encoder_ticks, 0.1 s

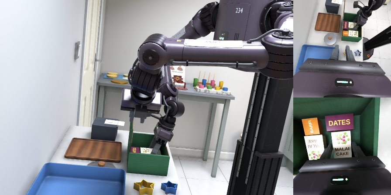R joints 36 42 -95 104 -32 -63 139, 320 -134 28, 31 -10 -95, -30 -95 0, 63. L joints 66 43 -75 81 -71 23 19, 492 102 258, -18 -64 -74, -96 29 -1, 22. Torso joints 925. Base. Camera 816 956 547, -37 -90 -23, -93 35 12
2454,2522,963,3229,1681,1331,3627,63,2796,2539,1192,2971,1239,2307,2262,22,925,0,0,2048

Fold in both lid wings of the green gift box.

2452,2524,970,3235,1673,1328,3629,63,2794,2534,1191,2967,1240,2306,2262,22,925,0,0,2048
